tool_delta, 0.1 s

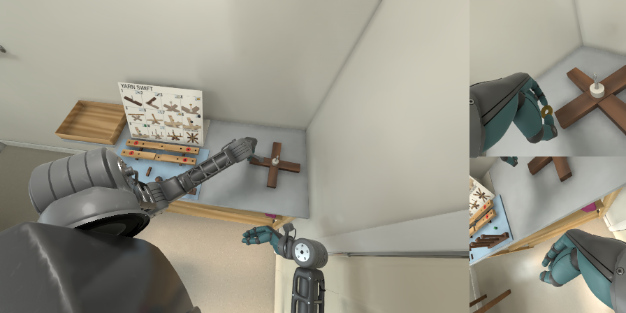R 41 707 49, -94 33 -12, 22 80 55, 10, tips 15 34 125, 21 59 125, 4 59 125, -12 60 122. L 83 777 428, 9 100 -2, -30 1 -95, 11, tips 17 -28 107, 18 -65 108, 6 -44 65, -10 -42 58. Base. Head 61 62. Camera 878, 0 88 47, 100 0 0

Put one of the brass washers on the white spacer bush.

R500500500t500500499i500500500m500500500r500500500 L551485498500501501497t500499499i500503499m500501501r500500501 B500500500 E500500
